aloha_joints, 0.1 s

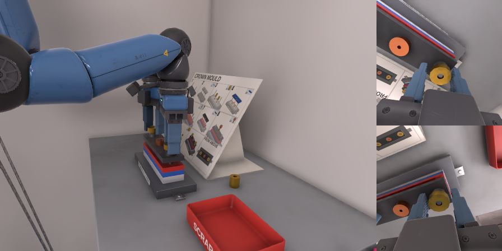R joints -25 9 97 0 -106 35, 448 -42 970, 0 0 -100, -18 -98 0, 43. L joints -16 5 102 0 -107 -140, 448 114 971, 0 0 -100, -41 91 0, 43. Torso joints 831. Base. Camera 269 -539 1159, 39 88 -26, 92 -40 3
[-0.271, 0.085, 1.784, -0.003, -1.869, -2.449, 0.46, -0.438, 0.153, 1.696, 0.006, -1.852, 0.618, 0.46, 0.831, 0.000, 0.000, 0.000]

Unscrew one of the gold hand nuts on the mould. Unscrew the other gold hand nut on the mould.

[-0.271, 0.084, 1.784, -0.003, -1.868, -2.807, 0.28, -0.438, 0.152, 1.697, 0.007, -1.849, 0.975, 0.28, 0.831, 0.000, 0.000, 0.000]
